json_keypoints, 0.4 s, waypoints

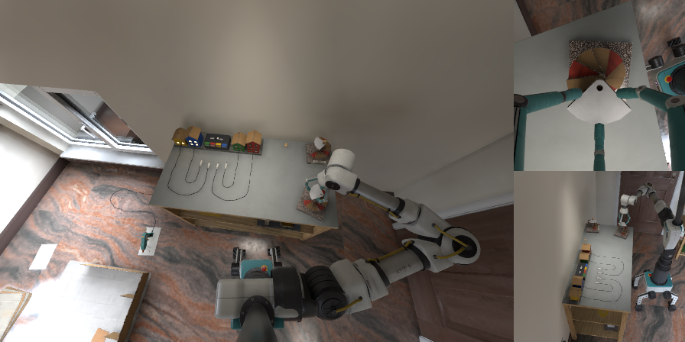R 441 -308 157, 0 0 -100, -56 83 0, 56, tips 0 -35 199, 30 17 199, -30 17 199. Base. Camera 143 -10 965, 46 0 -89, -2 -100 -1
{"arm": {"points": [440.7, -308.0, 276.8, 461.9, -339.9, 156.8, 419.3, -276.6, 156.7], "thumb": [0.0, -35.0, 198.8], "index": [29.6, 17.4, 198.9], "middle": [-29.9, 17.3, 199.0]}, "base": [0.0, 0.0, 0.000]}

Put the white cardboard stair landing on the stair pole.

{"arm": {"points": [440.9, -308.1, 268.4, 457.9, -333.9, 148.5, 423.6, -283.0, 148.4], "thumb": [0.0, -26.4, 196.8], "index": [16.0, 11.6, 195.9], "middle": [-15.9, 9.4, 195.6]}, "base": [0.0, 0.1, 0.000]}
